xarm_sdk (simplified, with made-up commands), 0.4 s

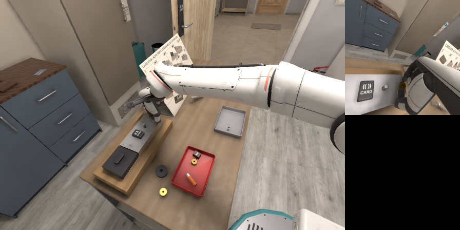R 815 -120 77, 0 0 -100, 87 -48 0, 14, tips 24 41 154, 25 90 157, 9 63 90, -15 61 80, -32 59 72. Base. Camera 444 241 581, 41 -58 -70, -85 -53 -7
arm.set_servo_cartesian([814.7, -120.2, 77.3, 179.9, 0.0, 61.0])
arm.set_gripper_position(89)
arm.move_thumb(24.3, 41.3, 154.3)
arm.move_index(24.8, 90.3, 156.8)
arm.move_middle(9.3, 63.3, 90.3)
arm.move_ring(-14.7, 61.3, 80.2)
arm.move_little(-31.6, 58.8, 72.4)
base.move(0.0, 0.0, 0.0)

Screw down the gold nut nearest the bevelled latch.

arm.set_servo_cartesian([814.8, -119.5, 77.2, 180.0, 0.1, 63.5])
arm.set_gripper_position(105)
arm.move_thumb(24.3, 39.7, 154.3)
arm.move_index(24.0, 93.6, 156.0)
arm.move_middle(8.3, 61.6, 104.7)
arm.move_ring(-14.6, 57.3, 91.3)
arm.move_little(-30.0, 54.3, 82.2)
base.move(0.1, 0.0, 0.0)
